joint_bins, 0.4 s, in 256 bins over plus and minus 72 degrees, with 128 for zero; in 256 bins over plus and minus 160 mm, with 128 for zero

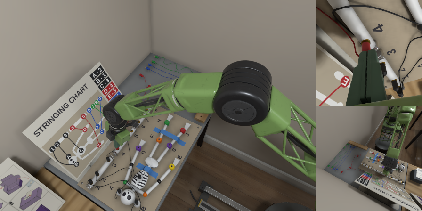R joints -6 52 77 15 46 105, 1028 151 63, 7 20 -98, -95 32 0, 0. Torso joints 548. Base. Camera 646 474 979, 28 -54 -80, -89 -46 0

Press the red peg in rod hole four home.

128 129 128 128 126 127 0 128 128 128 128
